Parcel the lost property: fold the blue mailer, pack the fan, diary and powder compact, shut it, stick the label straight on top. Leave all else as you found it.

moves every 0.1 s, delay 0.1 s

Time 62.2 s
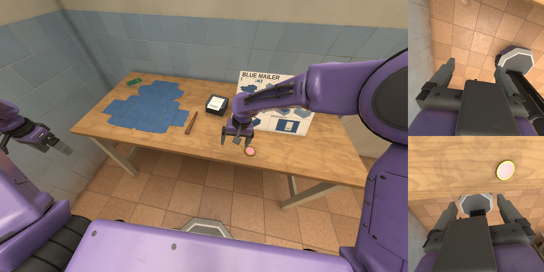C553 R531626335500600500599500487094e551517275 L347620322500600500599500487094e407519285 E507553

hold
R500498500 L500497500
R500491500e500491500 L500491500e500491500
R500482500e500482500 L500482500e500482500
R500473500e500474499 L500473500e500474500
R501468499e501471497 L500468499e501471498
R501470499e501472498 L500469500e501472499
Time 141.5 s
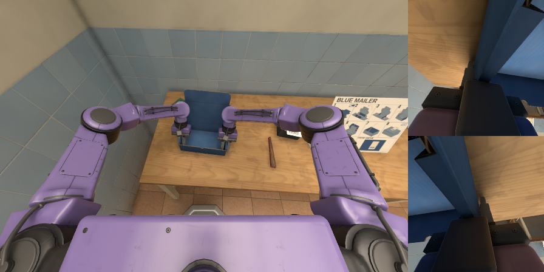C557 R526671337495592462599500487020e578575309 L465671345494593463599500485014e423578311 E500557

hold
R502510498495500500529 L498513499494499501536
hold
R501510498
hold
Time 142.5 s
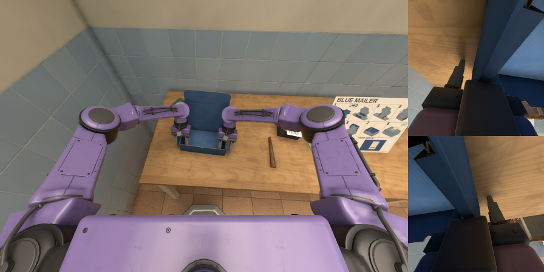C557 R526671336495592461599500486049e578575308 L465671344495593463599500485050e422577310 E500557

R500493498 L499492499
hold
hold
R500499499
L500500500
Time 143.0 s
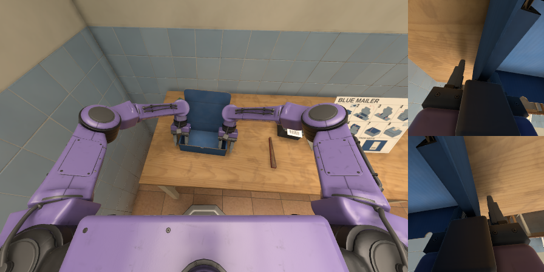C557 R526669334494591458599500486049e579573307 L465669343494591459599500485050e423576309 E500557

hold
hold
R501500499 L500500499
R501500497 L500499498
L499499498
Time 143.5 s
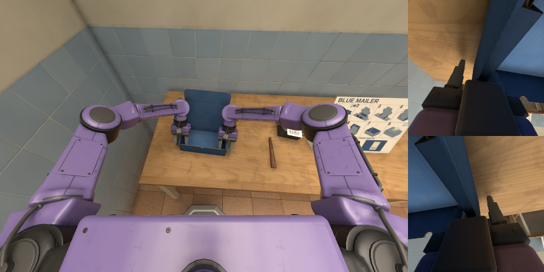C557 R526668334494591458599500486049e579573307 L465669343494590458599500485050e423577309 E500557

hold
hold
hold
R500480506510501499500 L501481506511500499500
R501460512522501497500e522458491 L502461512522500497500e465459491
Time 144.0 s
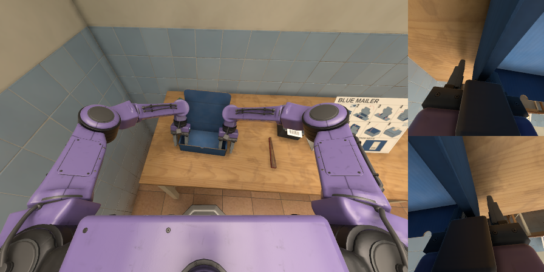C558 R526668333494591458599500486049e579573307 L465668342494591458599500486050e423576309 E500557

R502445514533501496500e529441484 L501445515533500495500e452443484
R507447508535500495500e529443479 L497445509535501494500e449449476
R524464498525499497500e535459474 L482457500526501496500
R545485490513497499500e544480470 L464472492
R562501484503495500500e552496465 L449486487503500499500
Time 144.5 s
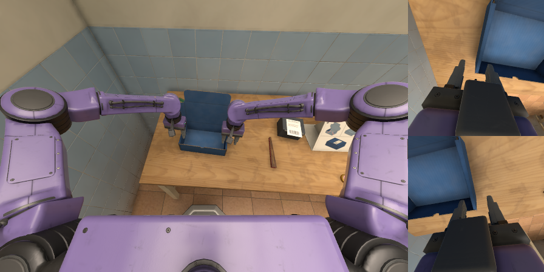C557 R531649337500600499599500486049e590552301 L462648347500600499599500485050e405557303 E500557

R567506482500494500500e553505461 L443492486
R568505480499494499500e551509457 L441494484
R567504479499495499500e548513453 L442494483
R567505479499495499500e545517449 L459496487
R568506480499495499500
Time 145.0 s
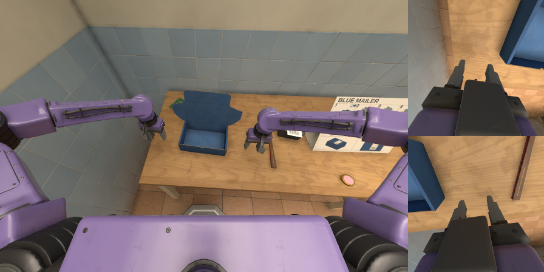C557 R559650329499600500600501494049e613553283 L438644340501600501599499485050e385554288 E500557

R569507480499494499500 L494501498
R569507481499494499500
R568506480499494499500
R567505479499495499500
R567505479499495499500
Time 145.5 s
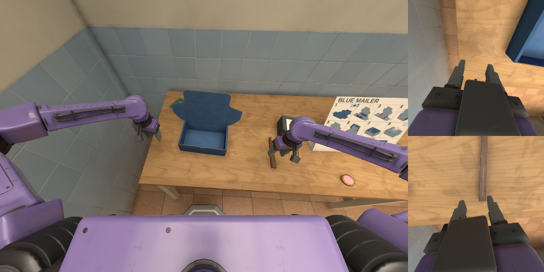C558 R587653320499600501600501502049e628564256 L435644339500600500599500485050e381555284 E500557

R568506479499495499500
R569507479499495499500
R570507479499494499500
R570506478499494499500
R570505478499494499500 L500500500
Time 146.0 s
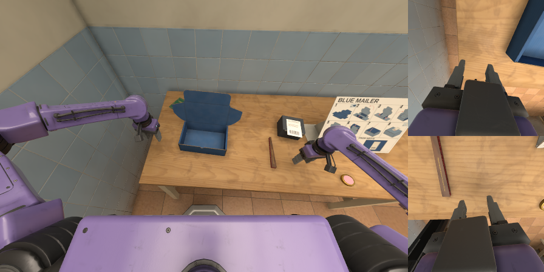C557 R616655312499600501599501510049e629584231 L435644339500600500599500485050e381555284 E500557

R569505478499495499500
R569506479499495499500
R569506479499495499500
R570505479499495499500e498505497
R570505478499494499500e499504501
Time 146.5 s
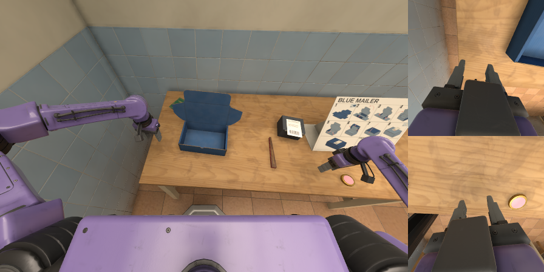C557 R645657303499600501598501518049e626590222 L435644339500600500599500485050e381555284 E500557

R569506478499494499500e501502507
R567511479499494499500e503499513
R561515481499494499500e504497518
R543513486
R523507492500498499500
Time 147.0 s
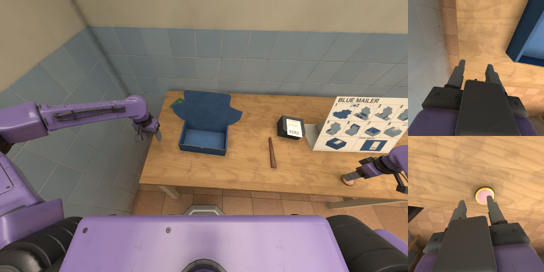C557 R672661295499600499596501526049e627591226 L435644339500600500599500485050e381555284 E500557

R508501497
hold
hold
hold
hold
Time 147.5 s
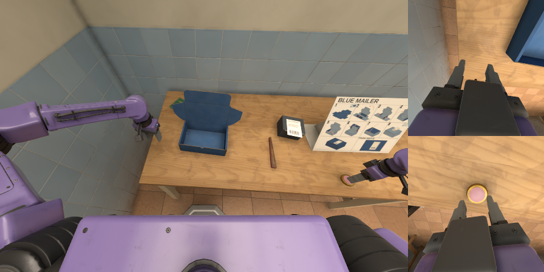C557 R676662294500600500596500527049e627590228 L435644339500600500599500485050e381555284 E500557

hold
R500499499
hold
hold
hold
R501512501500499500534
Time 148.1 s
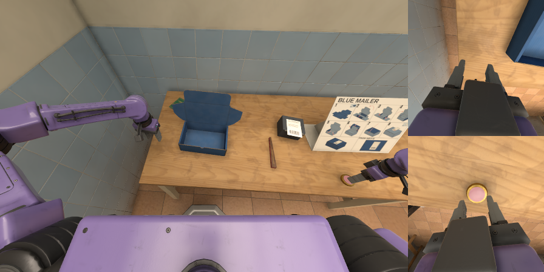C557 R676662293500600500596500527049e627590227 L435644339500600500599500485050e381555284 E500557

R501523502
R501528502
R501524502
R501517500
R500512500
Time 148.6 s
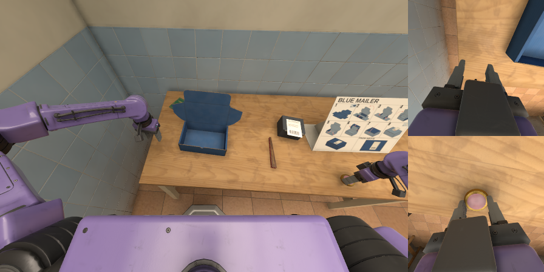C558 R676671294500600499596500528049e628590231 L435644339500600500599500485050e381555284 E500557

Re498506500
hold
hold
hold
hold
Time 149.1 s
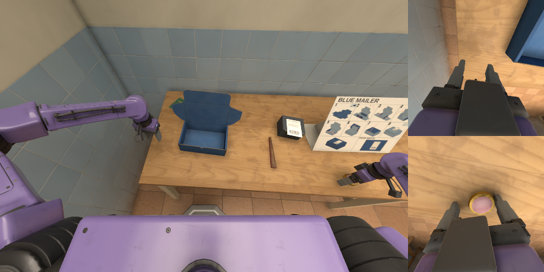C557 R676673294500600500596500528083e627591231 L435644339500600500599500485050e381555284 E500557

hold
hold
R500500500500500500468
R500500500
hold
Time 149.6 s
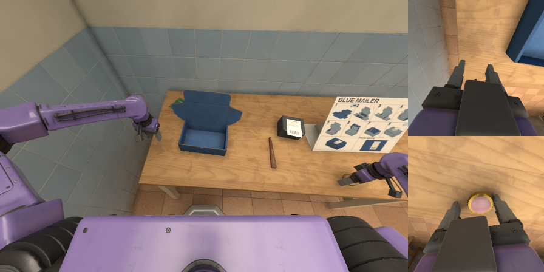C557 R676673294500600500596500528063e627591231 L435644339500600500599500485050e381555284 E500557

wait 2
R500499500500500500492
R499495500
R497476501
R493454502500500501500e500493485
R487438504e499494481
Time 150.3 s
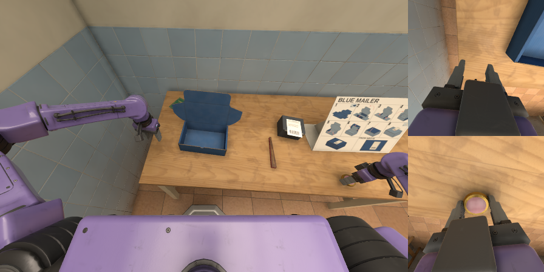C558 R676671294500600500596500528058e627591230 L435644339500600500599500485050e381555284 E500557

R480435505e498497482
R466448510
R452464515499500500500
R440482519
R434492521e499498495
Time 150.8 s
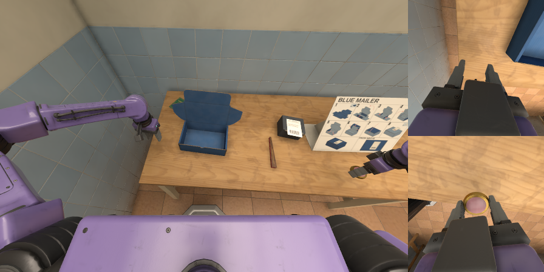C557 R666648298500600500596500528058e627589223 L435643339500600500599500485050e381555284 E500557

R432498521e501497501
R431500522e502496506
R432500522
R431500522
R432499521
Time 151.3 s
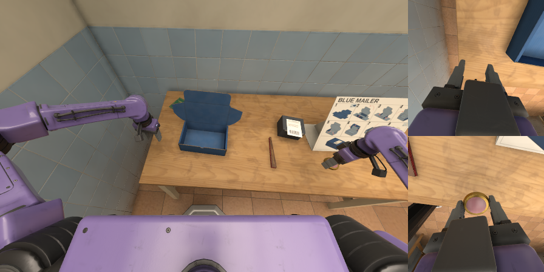C557 R637646307501600500596500528058e627587224 L435644339500600500599500485050e381555284 E500557

R431500521
R431499521
R431500521
R431500521
R432500522
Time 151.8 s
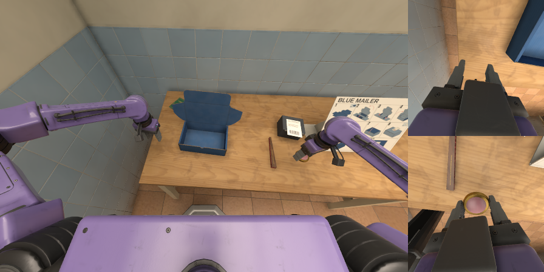C557 R608646316500600500596500528058e630577237 L435644339500600500599500485050e381555284 E500557

R432499522
R432499521
R432499521
R432499522
R431499522e464476560
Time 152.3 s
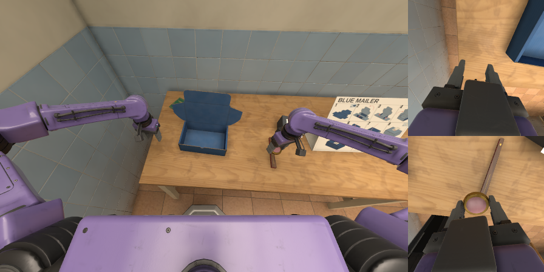C557 R579646325501600499596500528058e625561262 L435644339500600500599500485050e381555284 E500557

R431499522e459482557
R431499521e456488552
R431499521e451490549
R432499521e448494545
R431499522e446497541
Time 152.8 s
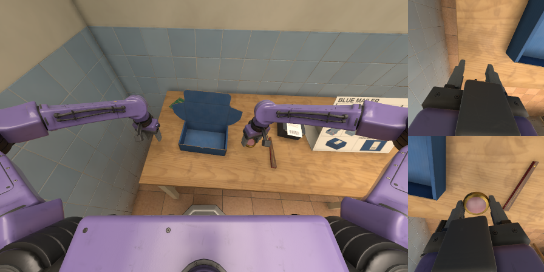C558 R550646335500600499596500528058e608553287 L435644339500600500599500485050e381555284 E500557

R432500522e445501536
R432501522e443505532
R434508521e443511528
R440514519e446516523
R458513513e461514515
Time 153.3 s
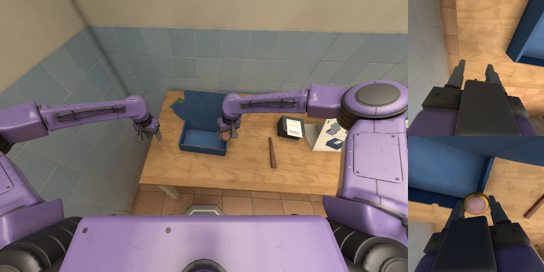C558 R521647344500600499596500528058e584554303 L435644339500600500599500485050e381555284 E500557

Re480508507
hold
hold
R501500500
R500503500
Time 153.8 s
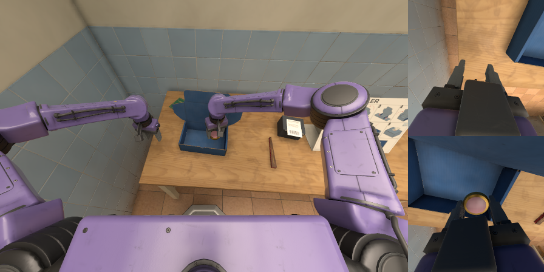C557 R511650347500600500596500528058e574557307 L435644339500600500599500485050e381555284 E500557

R500519501
R501537501
R502549501501501500500e490529506
R501550501e491532505
R500540500
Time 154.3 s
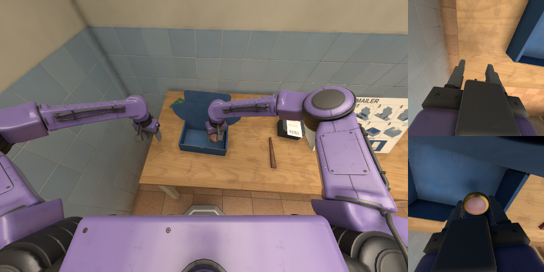C557 R511660348500600499596500528058e572562308 L435644339500600500599500485050e381555284 E500557

R500527500
R500515499
R500508500
hold
hold
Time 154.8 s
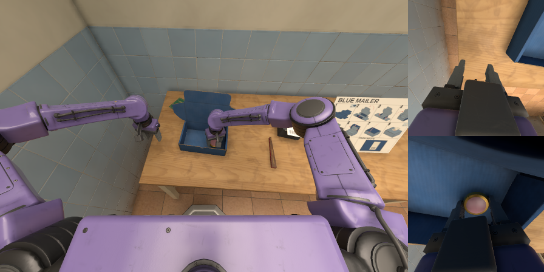C557 R511672348500600501596500527058e570570309 L435644339500600500599500485050e381555284 E500557

R500500500
hold
hold
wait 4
R500500500500500500515
hold
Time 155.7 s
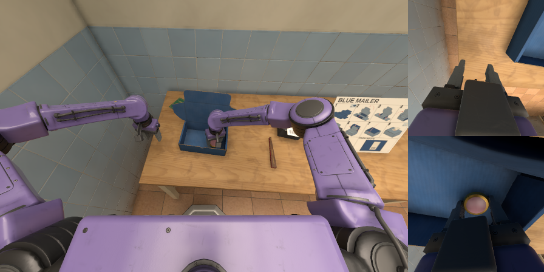C557 R511673348500600501596500527059e569570309 L435644339500600500599500485050e381555284 E500557

hold
hold
R500496500 L488500500
R500491500 L468501499
R500479500 L448501498
R499465500e508481498 L438502497
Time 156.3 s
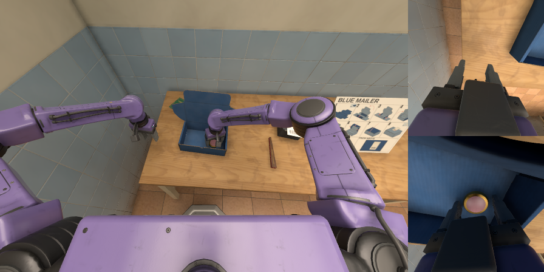C558 R511671348499600501596500527073e569570309 L429644339500600500599500485050e379555282 E500557

R499452500e511473496 L436502496
R499445500e512469494 L436502496
R501452499e508473495 L437502497
R500470499 L437502497
L436502498
